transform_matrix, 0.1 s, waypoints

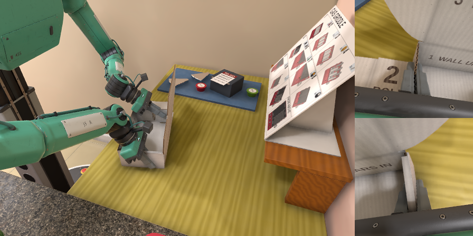R 550 -117 21, 51 10 -86, 19 -98 1, 10. L 509 120 47, 80 14 -58, 17 -98 1, 2. Base. Camera 772 -600 617, -21 76 -61, 96 27 0
right matrix: 0.840 0.195 0.506 0.550 0.169 -0.981 0.096 -0.117 0.515 0.005 -0.857 0.021; gripper: 0.010
left matrix: 0.569 0.174 0.803 0.509 0.107 -0.985 0.138 0.120 0.815 0.007 -0.579 0.047; gripper: 0.002
base: 0.000 0.000 0.000

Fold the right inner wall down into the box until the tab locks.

right matrix: 0.830 0.207 0.519 0.551 0.177 -0.978 0.108 -0.116 0.530 0.002 -0.848 0.004; gripper: 0.008
left matrix: 0.554 0.171 0.815 0.509 0.117 -0.985 0.127 0.120 0.824 0.025 -0.566 0.042; gripper: 0.000
